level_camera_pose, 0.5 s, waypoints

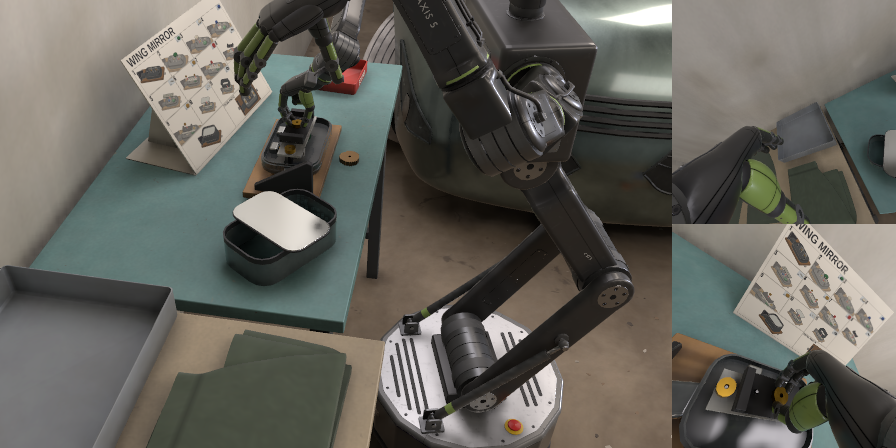R -82 875 1446, 1 100 0, -89 1 46, 17, tips 15 32 124, 24 64 125, 6 63 124, -10 41 59, -21 40 53. L -53 439 833, 0 100 0, 100 0 9, 96, tips 15 12 123, 21 -106 124, 4 -106 125, -13 -107 122, -28 -104 102. Base. Camera 1791, 1 63 77, 100 -1 0
R480719611501600500411501546017t500500500i500500500m500500500r500500500l500500500 L487610458500600500600500509096t500500500i500500500m500500500r500500500l500500500 B500500500

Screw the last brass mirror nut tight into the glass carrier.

R479719612501600500501500600003t501520493i498492497m500492497r500502497l500501499
